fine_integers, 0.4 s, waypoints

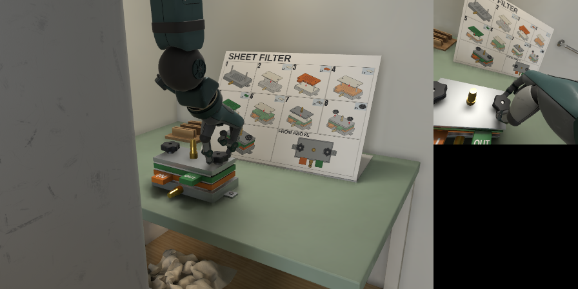R 186 -486 88, 28 -4 -96, -16 -99 0, 20, tips 9 23 123, 15 72 125, 7 45 63. Base. Camera -379 14 361, 71 -63 -32, -66 -75 -2
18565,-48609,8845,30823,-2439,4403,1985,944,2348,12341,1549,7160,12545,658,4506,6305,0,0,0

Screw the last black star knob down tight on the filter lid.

18585,-48634,8825,30824,-2481,4408,2026,975,2159,12340,1549,7346,12549,662,4434,6380,13,0,9
